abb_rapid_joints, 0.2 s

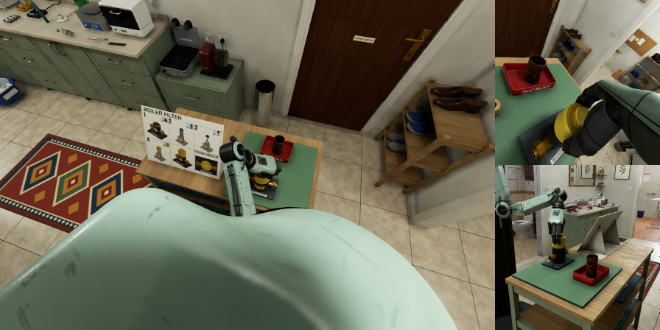R joints -53 4 109 -40 -110 78, 426 252 1017, 0 0 -100, 76 -65 0, 70, tips 20 11 149, 31 100 150, 9 100 150, -13 51 67. Torso joints 837. Camera 81 44 1800, 37 32 -87, 65 -76 0
MoveAbsJ [-52.9,4.0,109.0,-39.7,-109.8,78.4], vmax, fine, tool0;
g_MoveTo 70.3;
Set_thumb [19.6,10.8,148.9];
Set_index [30.9,100.0,149.9];
Set_middle [8.7,100.3,150.3];
Set_ring [-13.4,51.4,67.3];
Set_torso [837.5];

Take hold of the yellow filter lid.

MoveAbsJ [-52.8,5.4,107.3,-40.0,-112.0,80.8], vmax, fine, tool0;
g_MoveTo 71.2;
Set_thumb [20.0,10.6,148.8];
Set_index [31.1,100.5,149.8];
Set_middle [8.7,100.6,150.0];
Set_ring [-14.2,50.9,67.4];
